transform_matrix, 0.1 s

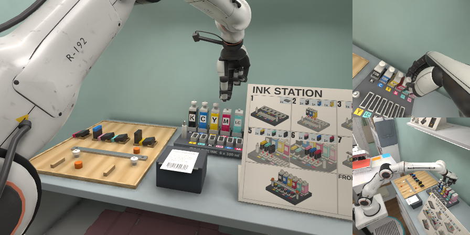R 809 -224 187, -1 -1 -100, 100 -8 -1, 11, tips 20 49 176, 34 85 178, 9 78 177, -15 61 80, -31 59 73. Base. Camera -72 -251 347, 93 23 -28, 24 -97 2
matrix: 0.080 0.997 -0.012 0.809 0.997 -0.080 -0.011 -0.224 -0.012 -0.011 -1.000 0.187; gripper: 0.011; thumb: 0.020 0.049 0.176; index: 0.034 0.085 0.178; middle: 0.009 0.078 0.177; ring: -0.015 0.061 0.080; little: -0.031 0.059 0.073
base: 0.000 0.000 0.000

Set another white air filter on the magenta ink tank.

matrix: 0.045 0.999 -0.005 0.826 0.999 -0.045 -0.013 -0.238 -0.013 -0.004 -1.000 0.173; gripper: 0.000; thumb: 0.022 0.057 0.173; index: 0.033 0.078 0.176; middle: 0.008 0.076 0.176; little: -0.030 0.059 0.073
